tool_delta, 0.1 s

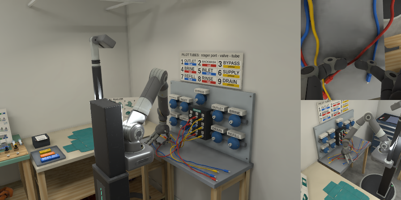R 60 790 1781, -8 100 4, -95 -6 -29, 16, tips 0 -20 158, 30 125 157, 0 18 160, -30 124 158. Base. Camera 810, -1 23 97, 100 4 0

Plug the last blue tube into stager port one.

R501501501501500515499t500500500i500499500m500500500r500501499 B500500500
